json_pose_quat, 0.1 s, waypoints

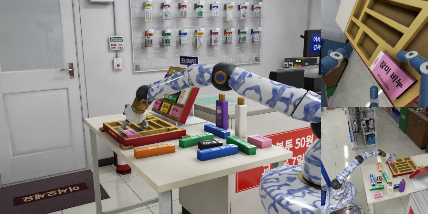R 791 328 82, 76 0 -65, -65 1 -76, 97, tips 0 -63 147, 46 26 147, -46 26 147. Base. Camera -473 808 436, 87 -44 -20, -46 -89 -3
{"arm": {"position": [0.791, 0.328, 0.082], "rotation": [0.301, -0.638, 0.645, -0.294], "gripper": 0.097, "thumb": [0.000, -0.063, 0.147], "index": [0.046, 0.026, 0.147], "middle": [-0.046, 0.026, 0.147]}, "base": [0.000, 0.000, 0.000]}

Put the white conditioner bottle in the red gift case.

{"arm": {"position": [0.789, 0.321, 0.143], "gripper": 0.106, "thumb": [0.000, -0.062, 0.147], "index": [0.052, 0.030, 0.146], "middle": [-0.053, 0.030, 0.146]}, "base": [0.000, 0.000, 0.001]}
